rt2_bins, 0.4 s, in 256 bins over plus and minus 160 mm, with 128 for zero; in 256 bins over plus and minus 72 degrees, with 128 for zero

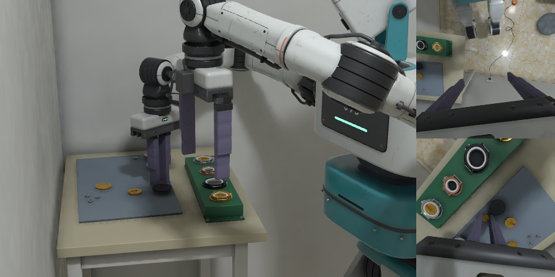R 371 -429 820, 0 0 -100, 93 37 0, 20. L 440 -16 1013, 0 0 -100, 0 100 0, 128. Base. Camera 902 1015 1414, -39 -87 -31, -91 42 -1

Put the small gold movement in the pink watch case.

0 126 129 145 128 128 123 222 128 128 128 128 128 128 0 128 128 128
